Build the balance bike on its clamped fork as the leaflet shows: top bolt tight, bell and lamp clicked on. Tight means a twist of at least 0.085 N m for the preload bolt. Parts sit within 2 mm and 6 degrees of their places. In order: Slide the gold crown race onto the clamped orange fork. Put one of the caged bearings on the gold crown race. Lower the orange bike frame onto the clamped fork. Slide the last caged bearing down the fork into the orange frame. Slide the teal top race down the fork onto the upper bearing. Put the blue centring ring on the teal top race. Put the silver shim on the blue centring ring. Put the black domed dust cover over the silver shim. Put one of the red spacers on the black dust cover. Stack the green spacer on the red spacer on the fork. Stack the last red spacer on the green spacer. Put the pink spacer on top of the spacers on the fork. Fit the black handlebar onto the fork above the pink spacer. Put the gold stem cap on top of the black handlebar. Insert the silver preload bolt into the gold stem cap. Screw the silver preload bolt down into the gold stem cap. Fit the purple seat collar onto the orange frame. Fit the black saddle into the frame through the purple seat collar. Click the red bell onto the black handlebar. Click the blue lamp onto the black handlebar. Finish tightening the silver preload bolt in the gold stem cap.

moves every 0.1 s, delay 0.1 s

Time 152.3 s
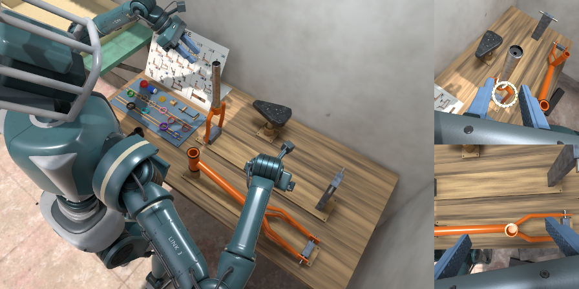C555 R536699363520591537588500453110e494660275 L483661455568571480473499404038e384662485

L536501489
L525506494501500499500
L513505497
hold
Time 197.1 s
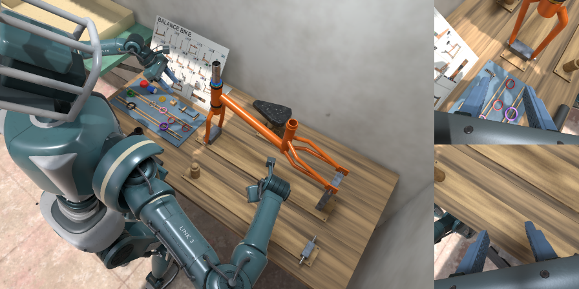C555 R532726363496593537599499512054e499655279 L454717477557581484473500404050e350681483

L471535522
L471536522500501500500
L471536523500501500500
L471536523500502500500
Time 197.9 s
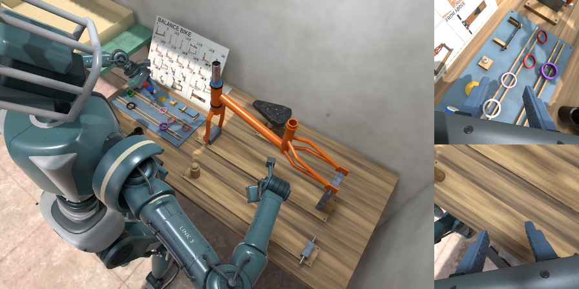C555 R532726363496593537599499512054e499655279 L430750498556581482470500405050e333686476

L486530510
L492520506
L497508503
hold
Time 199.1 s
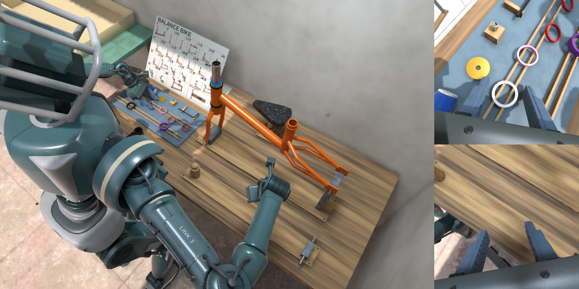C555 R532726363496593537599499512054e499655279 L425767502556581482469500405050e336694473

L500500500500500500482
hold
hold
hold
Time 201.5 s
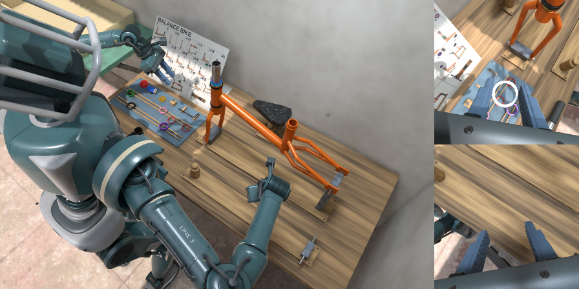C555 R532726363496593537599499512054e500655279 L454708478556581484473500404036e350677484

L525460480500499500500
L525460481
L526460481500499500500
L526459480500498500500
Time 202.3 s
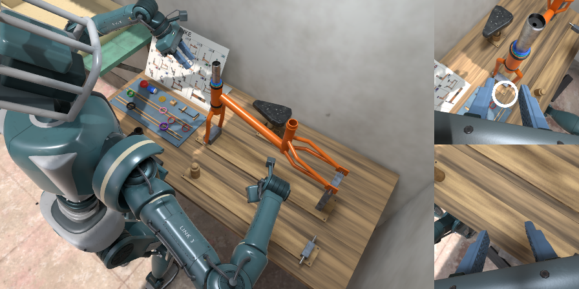C555 R532726363496593537599499512054e500655279 L477670459557581486476500403036e381660486

L537477483
L542490486
L536500490
L525505494
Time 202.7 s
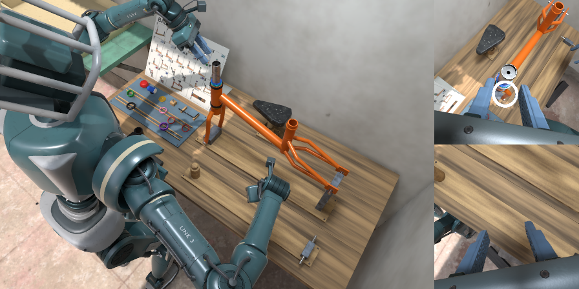C555 R532726363496593537599499512054e500655279 L492659451557581487477500403036e398651479

L512505498
hold
hold
hold
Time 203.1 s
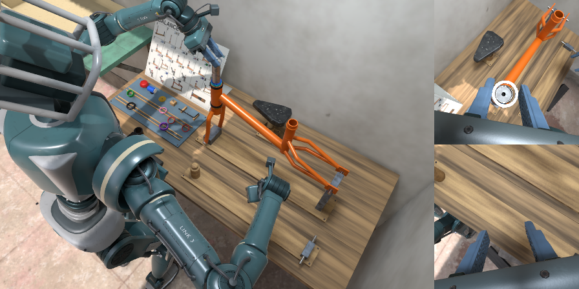C555 R532726363496593537599499512054e500655279 L499661449558581487477501403036e403651476

L500504501
L500507501
L500510500
L500514500
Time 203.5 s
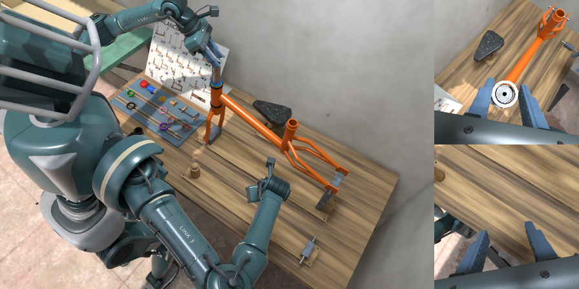C555 R532726363496593537599499512054e500655279 L499662449558581487477501403036e402652476

L500522500
L500529500
L500530501
L500525500
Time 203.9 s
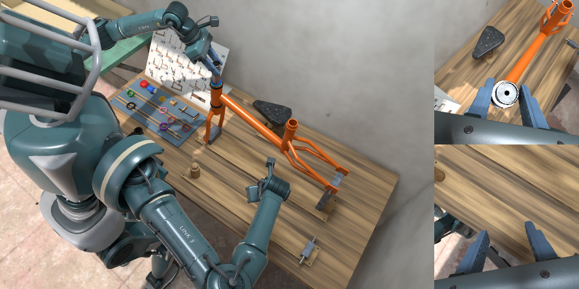C555 R532726363496593537599499512054e500655279 L499672449558581487477501403036e401657477

L500518500500500501500
L499512500
L500506500
L500502500
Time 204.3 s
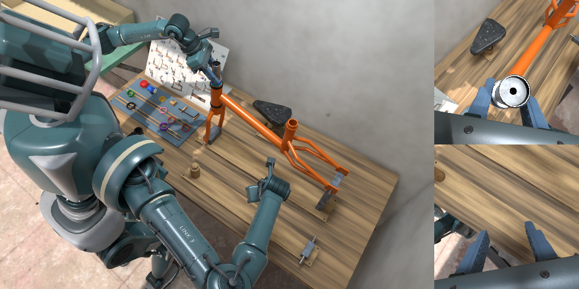C555 R532726363496593537599499512054e500655279 L499680449557581487477500403036e400662478

hold
hold
L500499500500500500511
hold
L500500500
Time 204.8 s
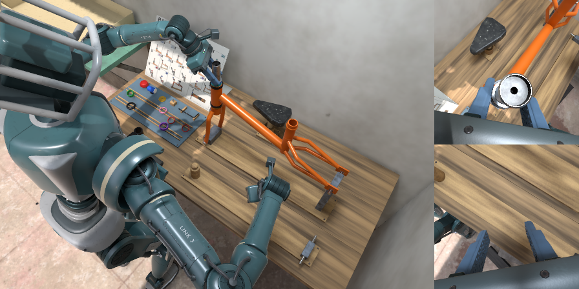C555 R532726363496593537599499512054e500655279 L499681449557581487477500403039e400662478

hold
L492499502
L478497505
L464499509500500500510
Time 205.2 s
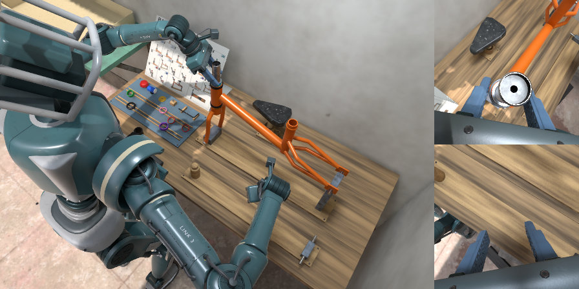C555 R532726363496593537599499512054e500655279 L498680449557581487477500403047e399662478

L456504512
L456514515
L460525517500501500500
L463531519
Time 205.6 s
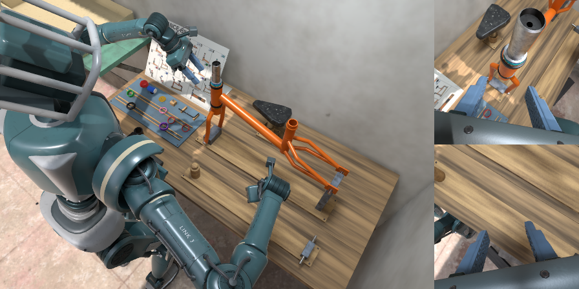C555 R532726363496593537599499512054e500655279 L480683455557581487477501403057e382666485

L462533519499501501500
L463533519499502501500
L463533519500502500500
L463533519
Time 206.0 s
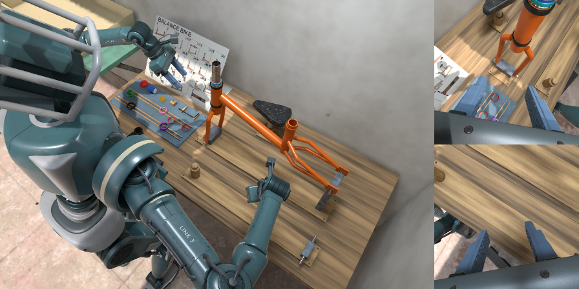C555 R532726363496593537599499512054e500655279 L464697464557581485475500403057e362673486

L463532518500501500500
L463532519500502501500
L463532519
L463532519500501500500
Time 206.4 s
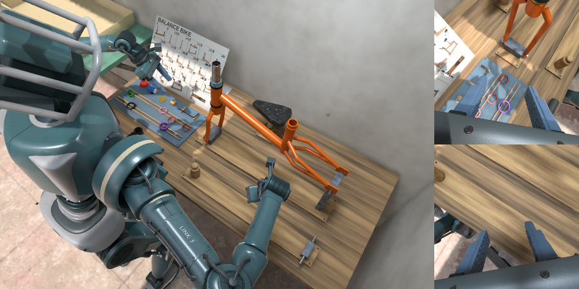C555 R532726363496593537599499512054e499655279 L448711472557581484473500404057e342677483

L463532519500501500500
L463532519500501501500
L463533519500501501500
L463533519500502500500
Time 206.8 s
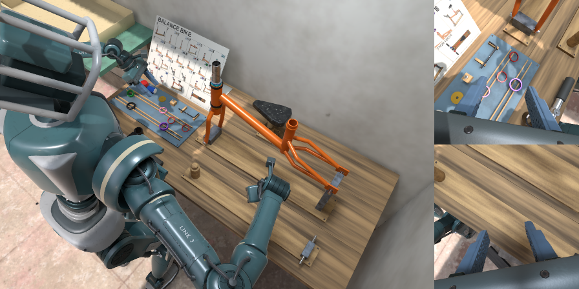C555 R532726363496593537599499512054e499655279 L432725481557581484472500404057e327676477

L463532519
L463532519500501500500
L463532519500501501500
L465534518500502501500
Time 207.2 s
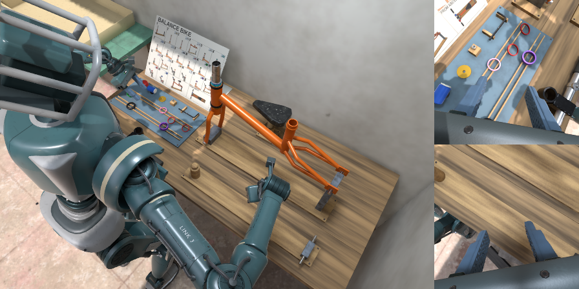C555 R532726363496593537599499512054e500655279 L416740490557581483471500404057e318675472

L469537516
L476536512
L483531508
L490521505
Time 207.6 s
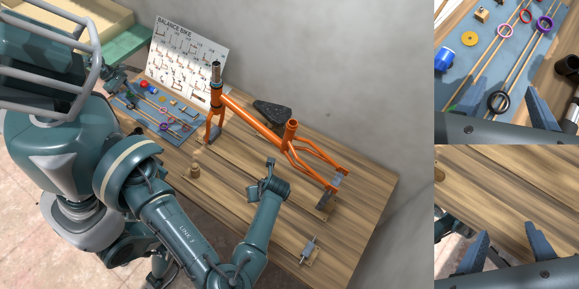C555 R532726363496593537599499512054e500655279 L404753497556581482469500405057e316677470

L497509501
hold
hold
hold
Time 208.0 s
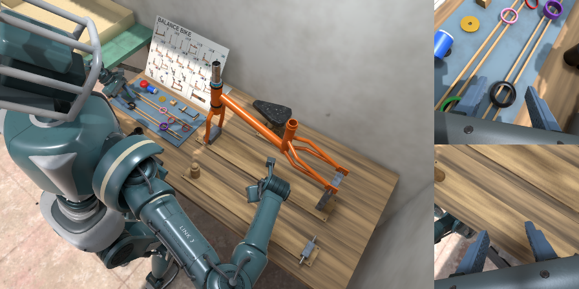C555 R532726363496593537599499512054e500655279 L401761499556581482469500405057e317680469

L500506501
L499512501
L499514501
L500511500
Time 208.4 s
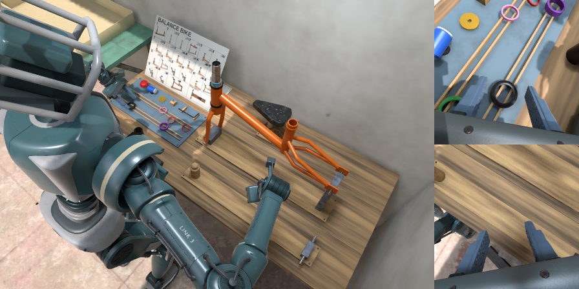C555 R532726363496593537599499512054e500655279 L401763499556581482469500405057e318681469

L500506500
hold
hold
L500500500500500500482
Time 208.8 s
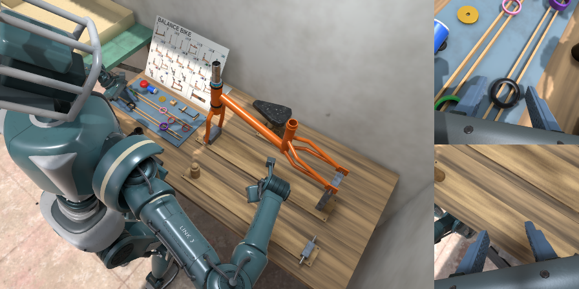C555 R532726363496593537599499512054e500655279 L400767499556581482469500405057e319683469

hold
hold
hold
hold
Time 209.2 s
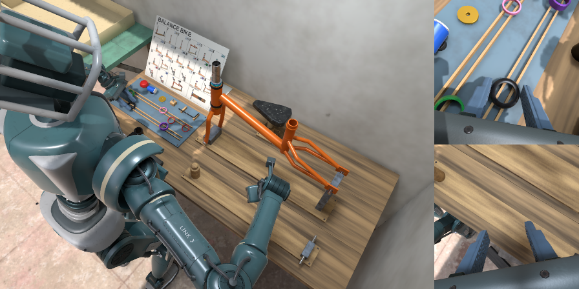C555 R532726363496593537599499512054e500655279 L400767499556581482469500405043e319683469

hold
L501485500500500500495
L502469499
L509460496
L518457491
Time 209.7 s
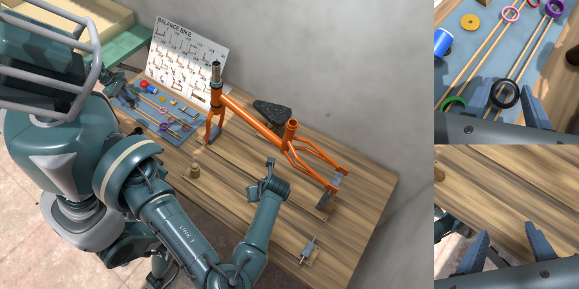C555 R532726363496593537599499512054e500655279 L401760499556581482469500405043e317679469

L526458487500499500500e499485505
L531461484e503490506
L532463484500499499500e507495507
L533464484500499499500
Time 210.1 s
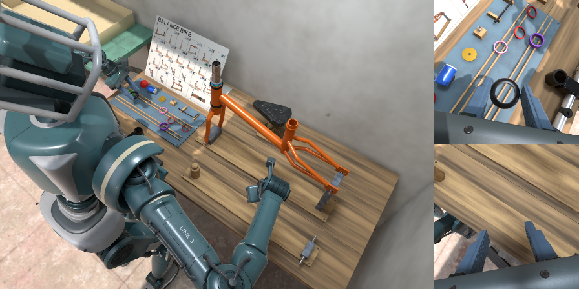C555 R532726363496593537599499512054e499655279 L411742493556581483470500405043e316673471

L533464483500499500500
L533463483500499500500
L532464484499498500500
L533464484
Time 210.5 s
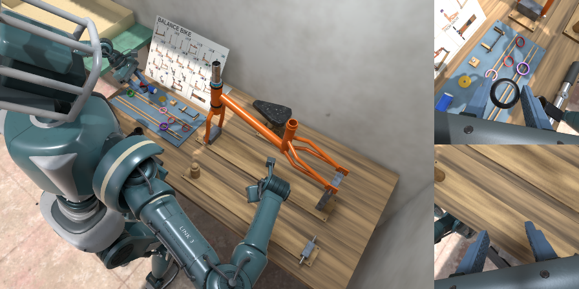C555 R532726363496593537599499512054e499655279 L423727486556581484471501404043e321673475

L533463483500499499500
R500500500 L533463483500499499500
L533463483
L533463483500499500500
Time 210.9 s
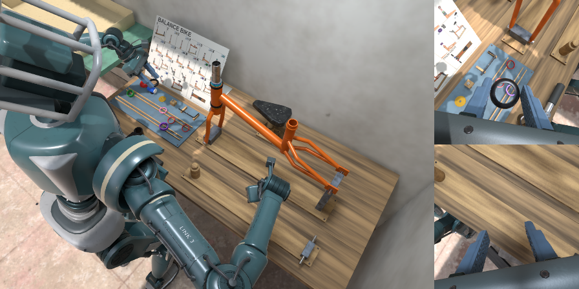C555 R532726363496593537599499512054e499655279 L439709478557581484473500404043e333674481

L533463484
L532463483500499499500
L532463483
L533463483500499500500e543482507
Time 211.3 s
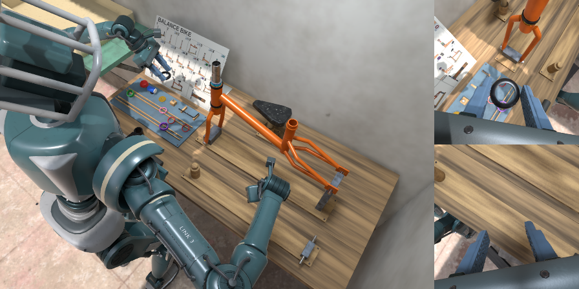C555 R532726363496593537599499512054e499655279 L453693470557581485474500403043e350671486

L533463483500499500500e542478505
L533463483500499500500e541478502
L532463483500499499500e541480498
L532463484500499499500e541476495
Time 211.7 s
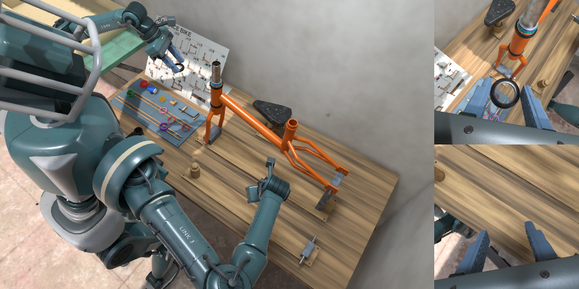C555 R532726363496593537599499512054e499656279 L467676462557581486475500403043e369662488

L534464484500498500500e541475491
L536468483
L541478485
L543491487500500499500
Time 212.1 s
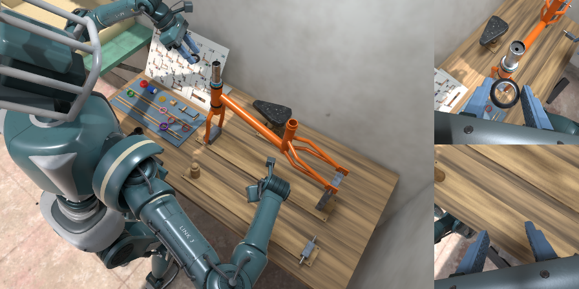C555 R532726363496593537599499512054e500655279 L480662455557581487477500403043e388652484

L536501491
L526506495
L513505498
hold
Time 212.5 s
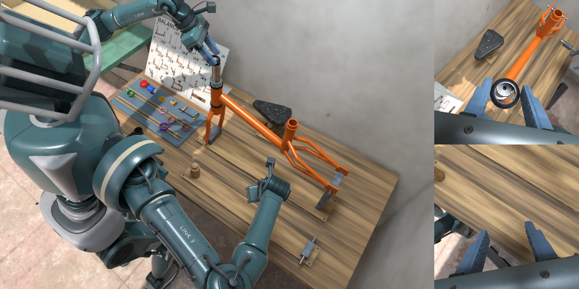C555 R532726363496593537599499512054e500655279 L497659449557581487477500403043e401648477

hold
hold
L501504500
L501508500
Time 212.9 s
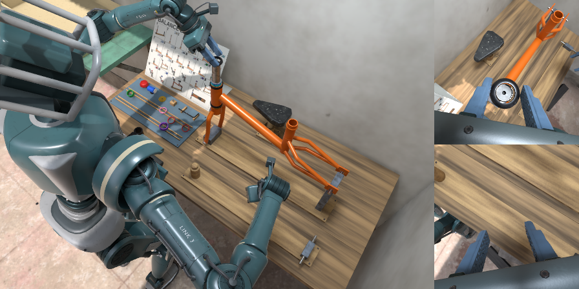C555 R532726363496593537599499512054e500655279 L498660449558581487477500403043e402649477

L501511500
L500514500
L500522500
L500530500
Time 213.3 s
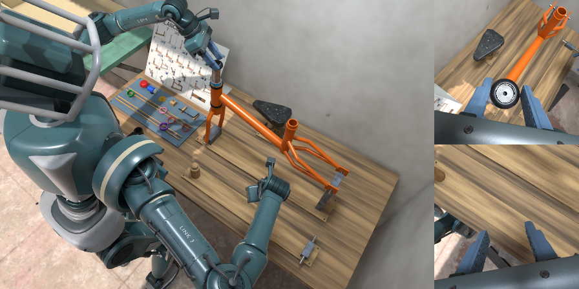C555 R532726363496593537599499512054e500655279 L499665449558581487477500403043e401651477

L500531500
L500526500
L499519500
L499512500
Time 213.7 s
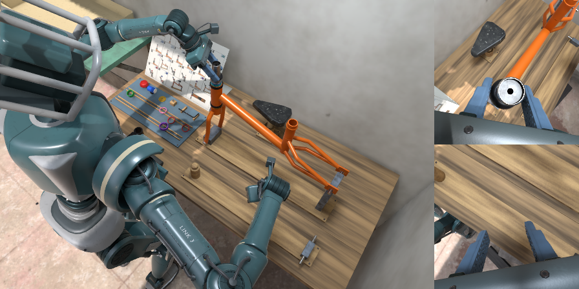C555 R532726363496593537599499512054e500655279 L499677449558581487477500403043e399658478

L500506500
L500502500500500501500
hold
hold
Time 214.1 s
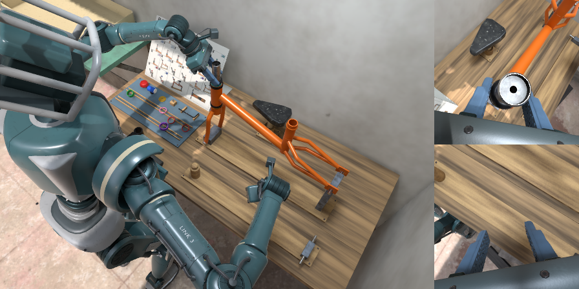C555 R532726363496593537599499512054e500655279 L499680449558581487477500403043e399660478

L500501500500500500512
hold
hold
L500499500
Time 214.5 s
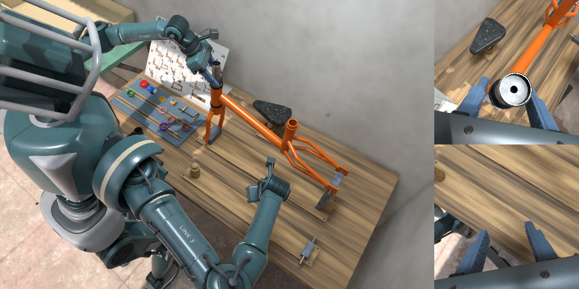C555 R532726363496593537599499512054e500655279 L499681449557581487477500403055e399660478

L492498502
L477496505
L467499507501502500492
L465505507501505501500
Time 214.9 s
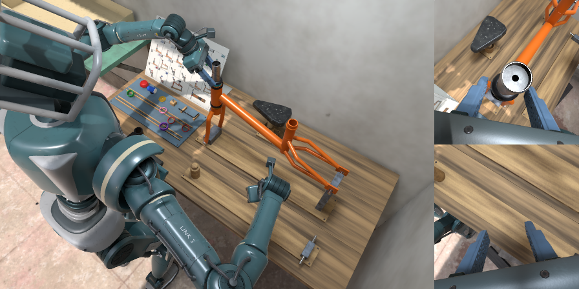C555 R532726363496593537599500512054e500655279 L494680450558581487478500403055e395660481

L473511504502509501500
L485517501503514501500
L492521500504518502500
L493524500504518502500
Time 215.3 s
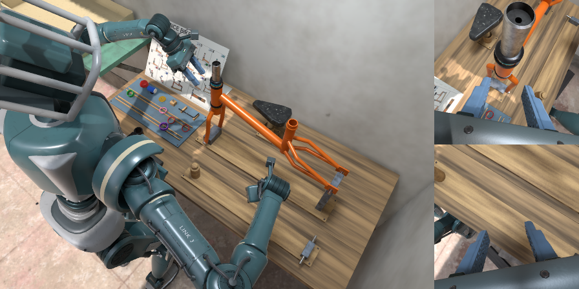C555 R531726363496593537599499512054e500655279 L483684452555582482465503407047e384664484

L493524500504518502500
L493525500504518502500
L493525500504518502500
L493525500504518502500
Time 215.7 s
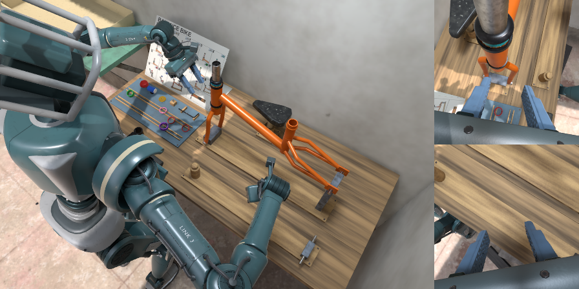C555 R532726363496593537599499512054e500655279 L480695452546584473440508420047e383668484

L493524500504518501500
L492525500504519501500
L493525501504518502500
L493524500504518502500
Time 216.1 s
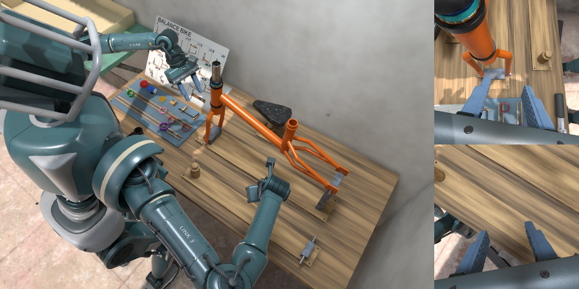C555 R532726363496593537599499512054e500655279 L477706453536587467420511441047e383672483

L493524500505518501500
L492524501505518501500
L492525502504518502500
L493524502504518502500
